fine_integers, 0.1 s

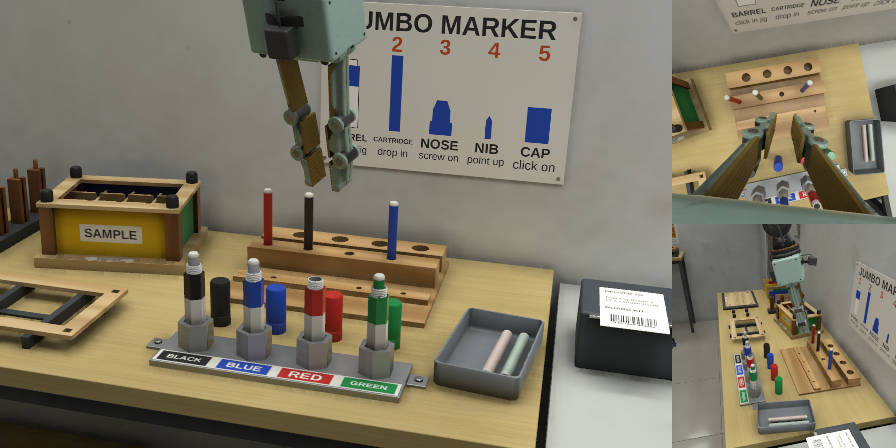R 944 -303 183, 23 -9 -97, -32 -95 1, 28. Camera -163 -594 508, 92 23 -33, 25 -97 2
94381,-30346,18289,30274,-4940,3813,2847

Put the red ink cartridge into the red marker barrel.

97640,-26175,18389,30838,-4219,2403,2847
